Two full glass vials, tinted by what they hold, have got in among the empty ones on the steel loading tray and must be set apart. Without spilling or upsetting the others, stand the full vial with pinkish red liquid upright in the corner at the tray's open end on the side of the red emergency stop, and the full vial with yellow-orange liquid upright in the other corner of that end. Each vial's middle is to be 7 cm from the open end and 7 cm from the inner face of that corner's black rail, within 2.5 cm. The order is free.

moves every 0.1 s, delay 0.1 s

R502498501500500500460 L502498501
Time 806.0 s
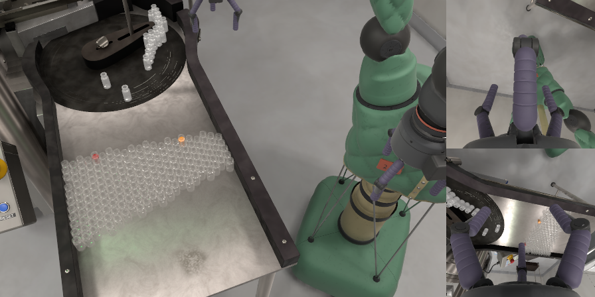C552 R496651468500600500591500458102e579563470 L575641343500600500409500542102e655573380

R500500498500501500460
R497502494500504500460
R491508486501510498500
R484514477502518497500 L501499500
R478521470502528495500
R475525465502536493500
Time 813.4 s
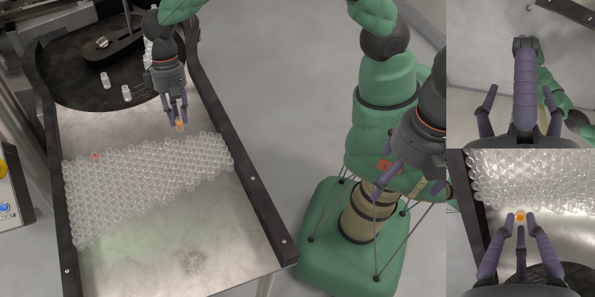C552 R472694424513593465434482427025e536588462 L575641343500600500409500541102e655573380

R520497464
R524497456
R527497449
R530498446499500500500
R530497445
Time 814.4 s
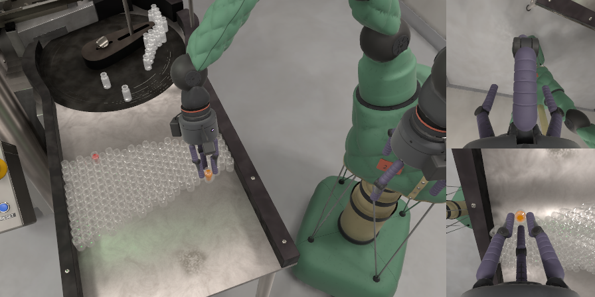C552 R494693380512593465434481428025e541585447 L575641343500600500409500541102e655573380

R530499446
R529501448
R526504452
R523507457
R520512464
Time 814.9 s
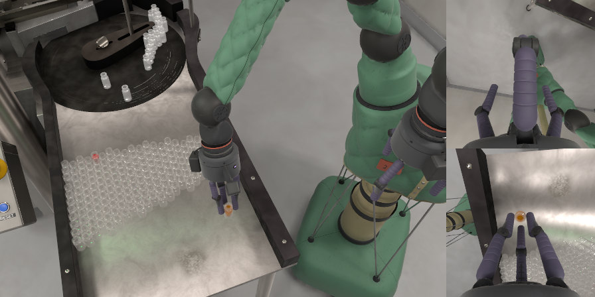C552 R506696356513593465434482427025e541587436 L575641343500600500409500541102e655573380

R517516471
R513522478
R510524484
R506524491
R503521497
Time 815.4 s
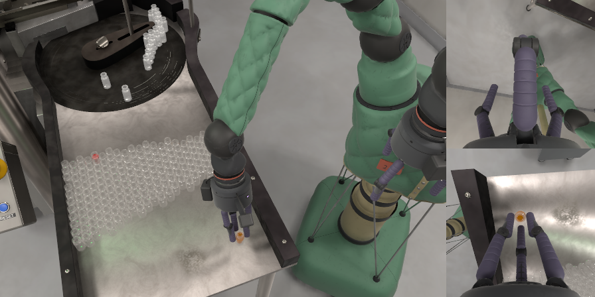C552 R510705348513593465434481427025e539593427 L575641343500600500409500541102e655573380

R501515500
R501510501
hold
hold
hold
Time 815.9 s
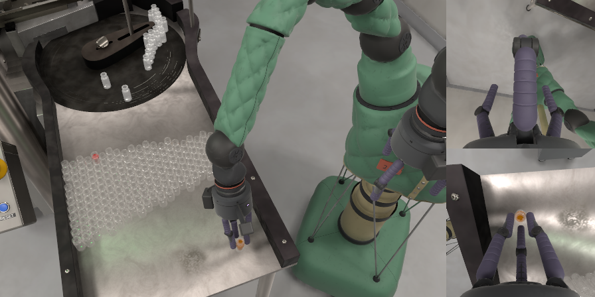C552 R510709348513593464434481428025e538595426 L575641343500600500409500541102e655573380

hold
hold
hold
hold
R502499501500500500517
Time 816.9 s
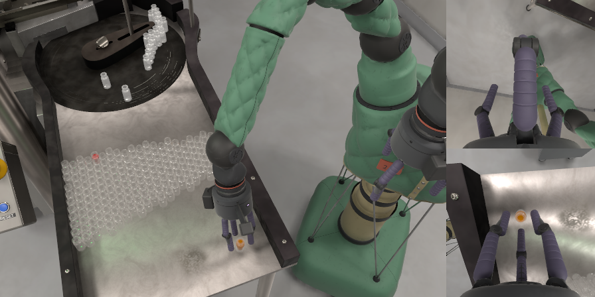C552 R510710348513593464434481428042e538595426 L575641343500600500409500541102e655573380

hold
R501494502
R500488504
R498478508
R497468513
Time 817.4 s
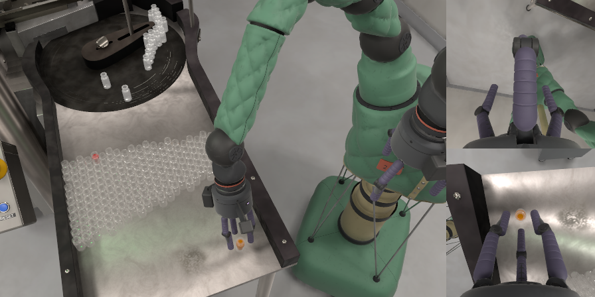C552 R510707349513593464434481428042e539594427 L575641343500600500409500541102e655573380

R493463517
R487463521500501500500
R478468525500503500500
R470475530500505500491
R461482534499507500500
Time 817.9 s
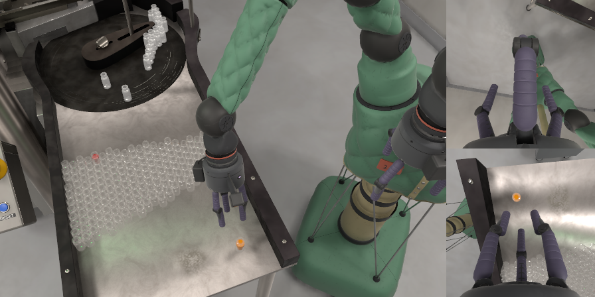C552 R502693358511592464431481430042e541587436 L575641343500600500409500541102e655573380

R454488537499509500500
R449492539498510500500
R447496540498511499500
R446498540498512500500
R447498540498513500500
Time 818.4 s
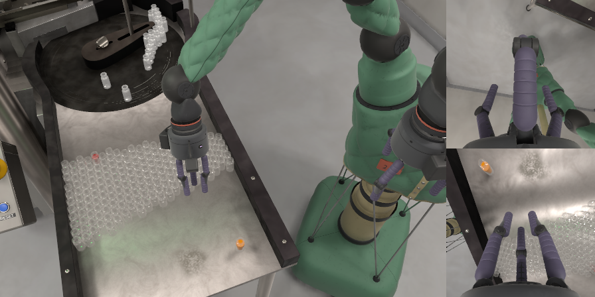C552 R480690375507591460422480441033e537589444 L575641343500600500409500541102e655573380

R447499540498513500500
R447498540498513500500
R447498539498513501500
R447498539498513501500
R447499539498513501500
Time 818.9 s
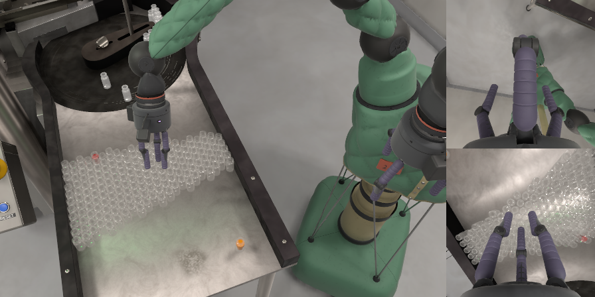C552 R457690392499590456412478458033e530595450 L575641343500600500409500541102e655573380

R447498540498513500500
R447499540499513500500
R447498539499512501500
R448500539499510501500
R448502538498509501500
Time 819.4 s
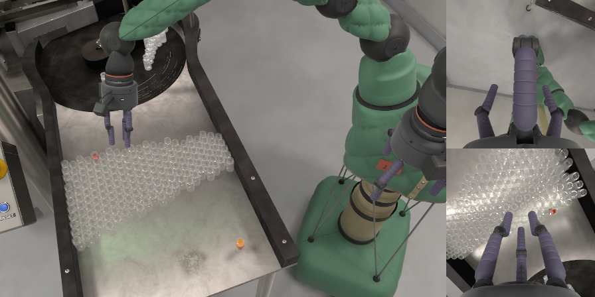C552 R433691409491589455406478475033e520607454 L575641343500600500409500541102e655573380

R454507534499507501500
R462513528499505501500
R475516519
R486515512
R495510505500501501500
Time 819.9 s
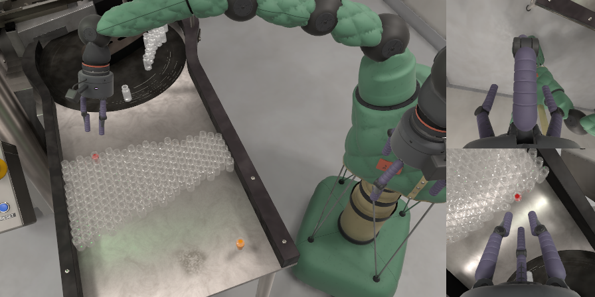C552 R417697420488588455404477482033e512627456 L575641343500600500409500541102e655573380

R499505502
R501501501
hold
hold
hold
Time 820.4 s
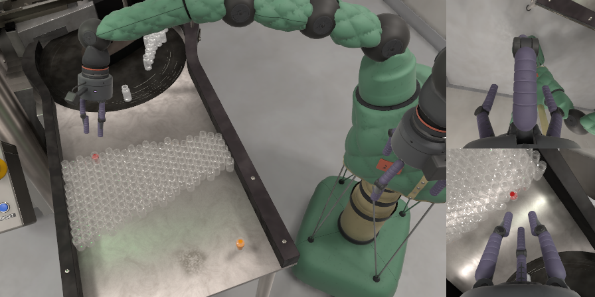C552 R417698420487588455404477483033e511628456 L575641343500600500409500541102e655573380

hold
hold
hold
hold
R503498500
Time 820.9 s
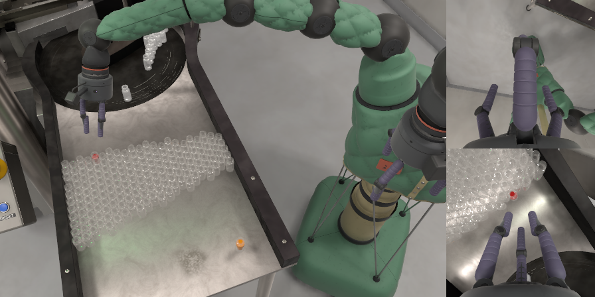C552 R417698420487588455404477483033e511628456 L575641343500600500409500541102e655573380

hold
hold
hold
R502500500
R502504499
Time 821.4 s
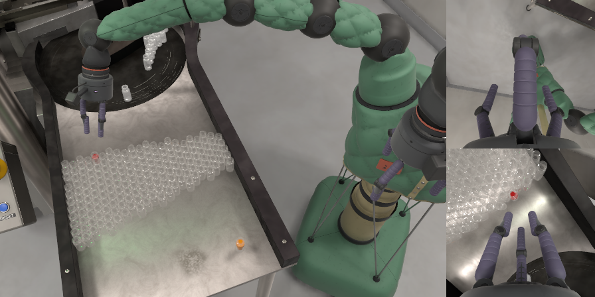C552 R417699420487588455404477483033e511628456 L575641343500600500409500541102e655573380

R501511497
R500517494
R500522492500499500500
R501523490
R502517489
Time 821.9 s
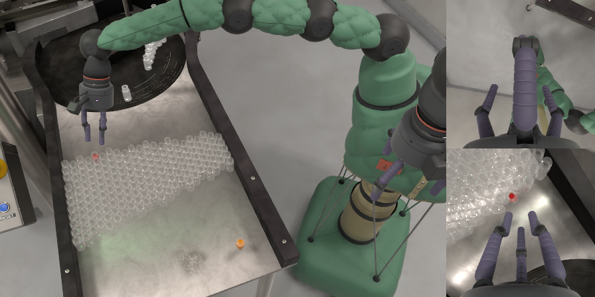C552 R416707417487588455404477482033e510634454 L575641343500600500409500541102e655573380

R504510489
R505503491
R505500493
R504499496
R503499498
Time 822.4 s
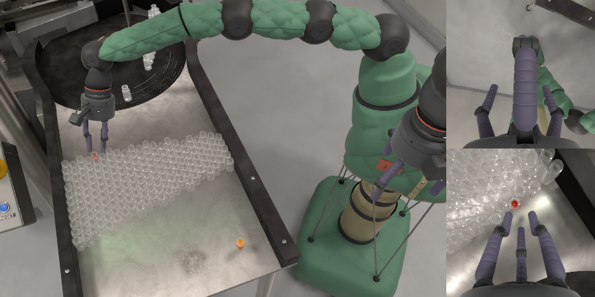C552 R417710413487588455404477482033e510635452 L575641343500600500409500541102e655573380

hold
R502497500
hold
hold
hold
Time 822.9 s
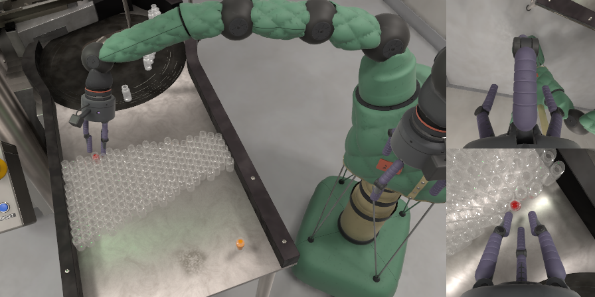C552 R417710413487588455404477482033e510635452 L575641343500600500409500541102e655573380

hold
R504498498
R506498495
R506498492
R505497491
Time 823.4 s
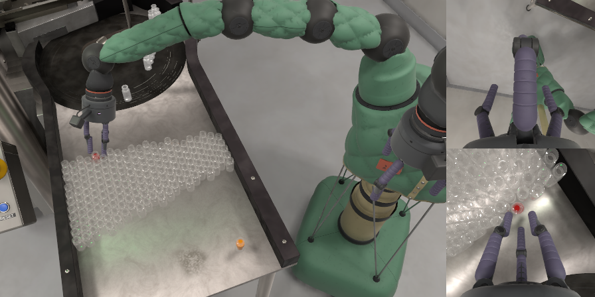C552 R418710412487588455404477482033e510633451 L575641343500600500409500541102e655573380

R502498491
R501498491
R500498494
hold
hold
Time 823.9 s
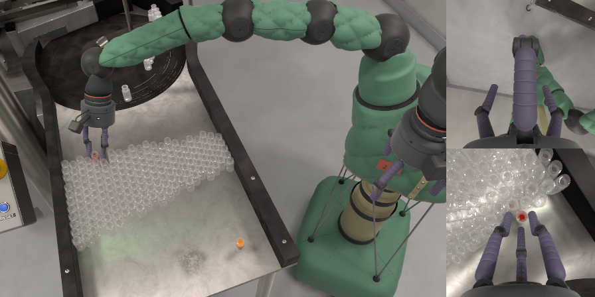C552 R418710408487588455404477482033e510635450 L575641343500600500409500541102e655573380

hold
hold
hold
hold
R501498502
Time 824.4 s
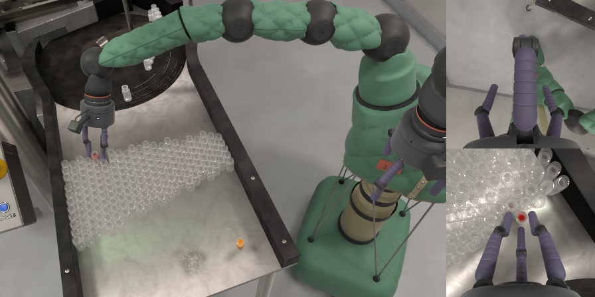C552 R418710408487588455404477482033e510635450 L575641343500600500409500541102e655573380

R501498503
hold
hold
hold
R502498501500500501489
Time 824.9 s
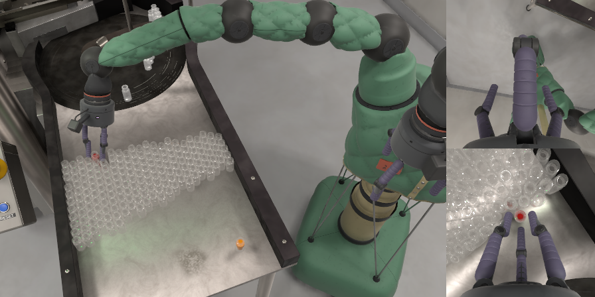C552 R417710409487588455404477482033e510635450 L575641343500600500409500541102e655573380

hold
hold
R502497500500500500500
R502497500
hold
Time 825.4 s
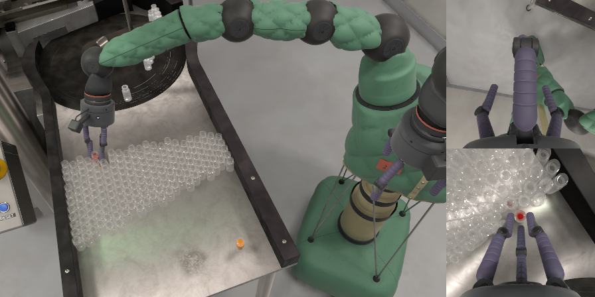C552 R417710409487588455405476482025e510635450 L575641343500600500409500541102e655573380

R502495501
R502492501
R502484502
R503476503
R503468503
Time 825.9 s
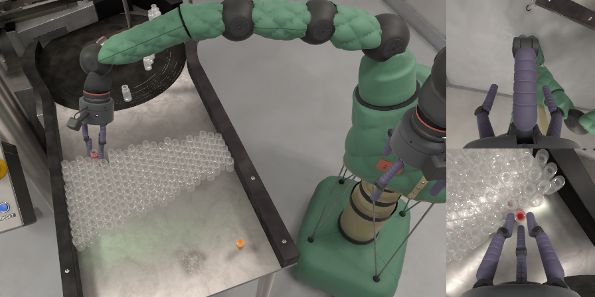C552 R417706409487588455405476482025e510632450 L575641343500600500409500541102e655573380

R504465504
R504469503
R503476503
R502485502
hold
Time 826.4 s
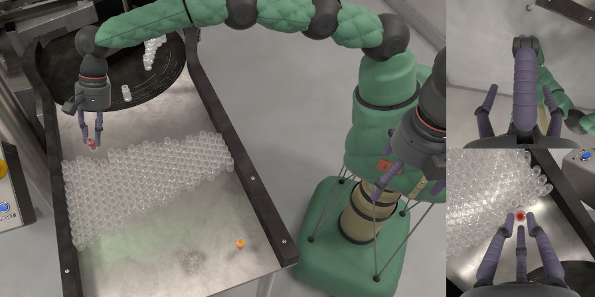C552 R418695410487588455405476482025e512626451 L575641343500600500409500541102e655573380

R502495501
hold
hold
hold
R504498496
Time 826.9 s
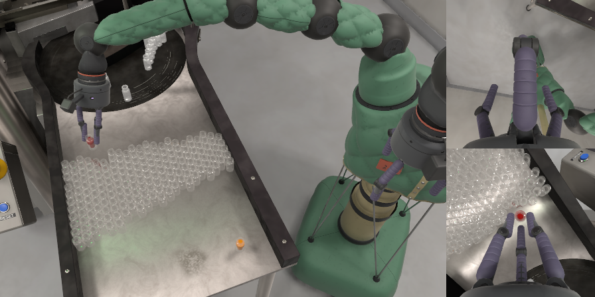C552 R418694411487588455405476482025e512626451 L575641343500600500409500541102e655573380

R505498491500501500500
R509498480
R512497471500502500500
R517497458500504500500
R520497449500505500500
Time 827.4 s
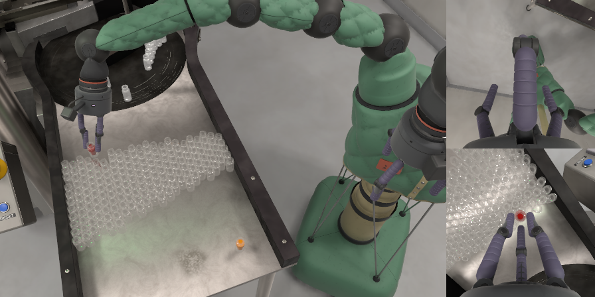C552 R422694399486588455404477485025e514622447 L575641343500600500409500541102e655573380

R522497442500506500500
R523497439500507500500
R523496438500507501500
R524497438500508501500
R524496438499508501500
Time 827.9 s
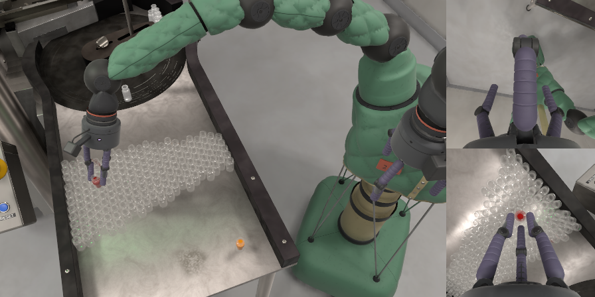C552 R430694375481588457403477494025e519616436 L575641343500600500409500542102e655573380

R524497438499509500500
R524498438500508500500
R523498437500508500500
R523497438500508500500
R522498440499508501500
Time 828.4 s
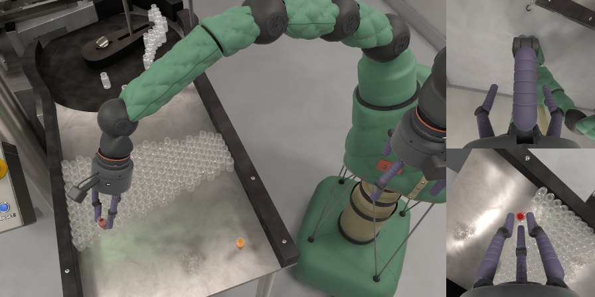C552 R439694347476589460403477506025e523617421 L575641343500600500409500541102e655573380

R521501445499507501500
R519506450500505500500
R516511458500504500500
R514516466500503500500
R511520474499503501500
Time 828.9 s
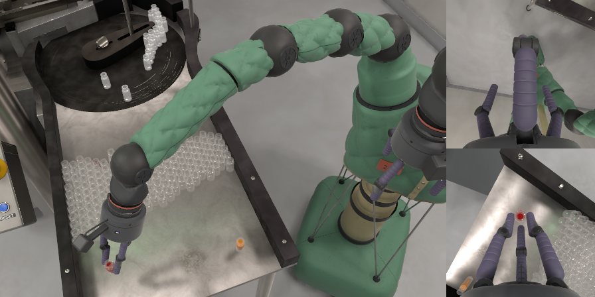C552 R446699325473589462404477514025e527626407 L575641343500600500409500541102e655573380

R509525482
R506526490
R503524496
R502517500
R502510501
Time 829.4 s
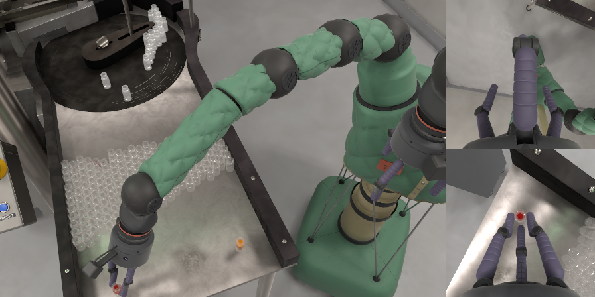C552 R448709321472588462404476516025e527634403 L575641343500600500409500541102e655573380

R502504501
hold
hold
hold
R502499501500500500517
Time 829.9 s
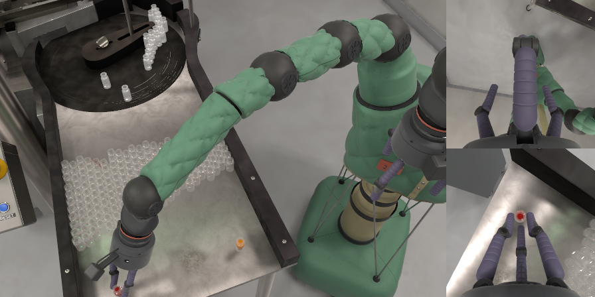C552 R448710321472588462404476515025e527635403 L575641343500600500409500541102e655573380

hold
hold
hold
hold
hold
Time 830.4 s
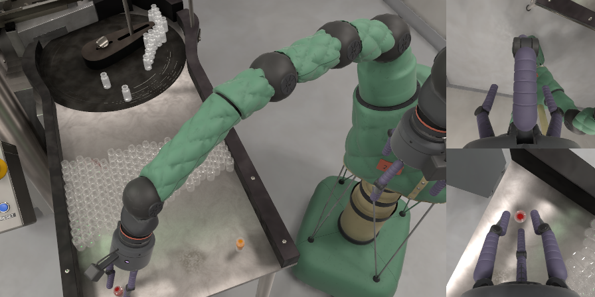C552 R448711321472588462404476515042e527635403 L575641343500600500409500541102e655573380

R503495502
R504491504
R506484507
R509475510
R512465515500500500540
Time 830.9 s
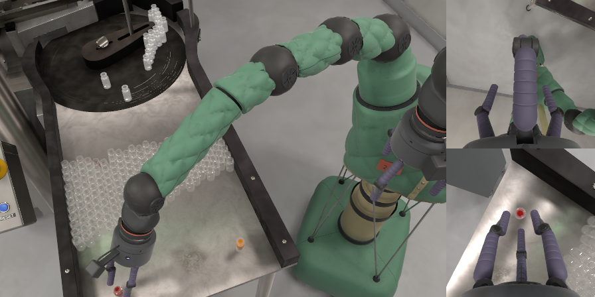C552 R450705323472588462404476515042e527629405 L575641343500600500409500541102e655573380

R515457519500500500540
R515454520500500500540
R514457519501500500540
R512466515501500499540
R509475510500500499540
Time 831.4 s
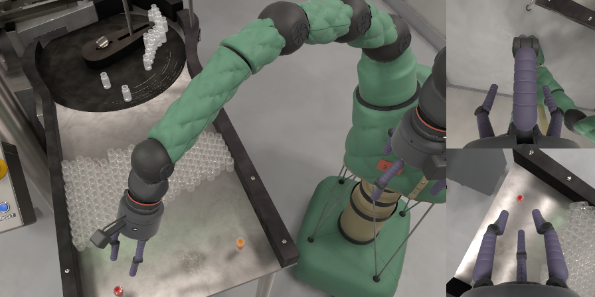C552 R455688331472588462404476516073e531611414 L575641343500600500409500541102e655573380

R507485506500500499539
R504491503
hold
hold
hold
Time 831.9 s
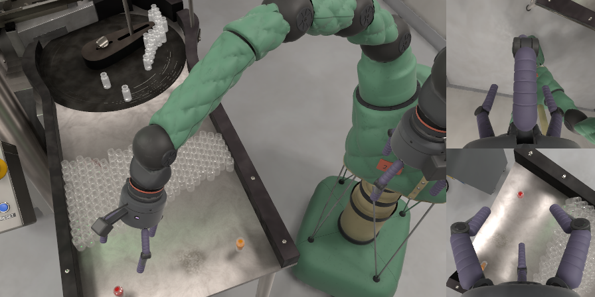C552 R456686331472588462404477516102e532608416 L575641343500600500409500541102e655573380

hold
hold
hold
hold
hold
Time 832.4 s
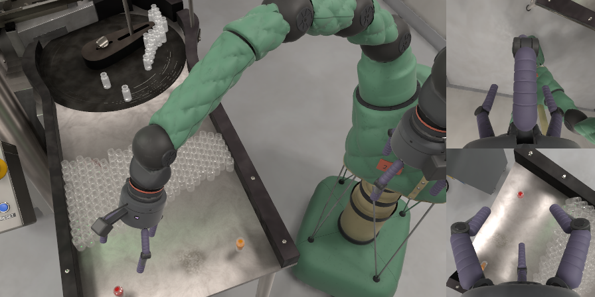C552 R456686332472588462404477516102e532608416 L575641343500600500409500542102e655573380

hold
hold
hold
hold
hold
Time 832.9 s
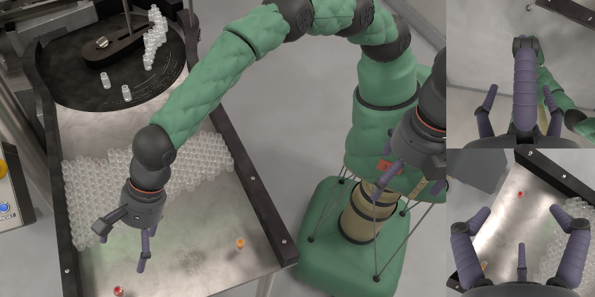C552 R456686332472588462404477516102e532608415 L575641343500600500409500541102e655573380

hold
hold
hold
hold
hold
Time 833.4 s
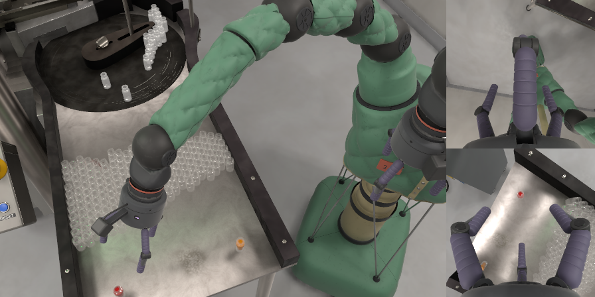C552 R456686332472588462404477516102e532608415 L575641343500600500409500541102e655573380

done
